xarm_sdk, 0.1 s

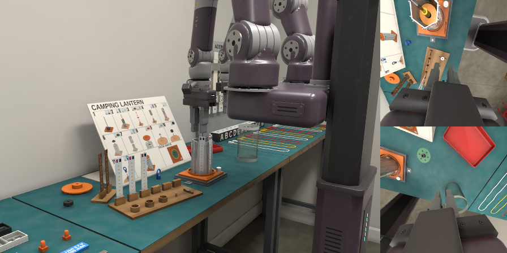R 388 -297 217, -1 1 -100, 50 -87 -1, 14. L 284 71 205, 0 -1 -100, -100 5 0, 22. Base. Camera -304 978 407, 56 -81 -18, -82 -57 2
right.set_servo_cartesian([388.4, -296.8, 217.3, -179.3, 0.4, 29.7])
right.set_gripper_position(130)
left.set_servo_cartesian([283.6, 70.7, 205.0, -179.8, -0.7, -93.0])
left.set_gripper_position(202)
base.move(0.0, 0.0, 0.0)

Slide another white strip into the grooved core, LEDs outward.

right.set_servo_cartesian([388.6, -297.0, 217.2, -179.3, 0.4, 29.7])
left.set_servo_cartesian([295.7, 131.2, 210.4, -179.8, 0.0, -96.0])
base.move(-0.2, -0.2, 0.0)
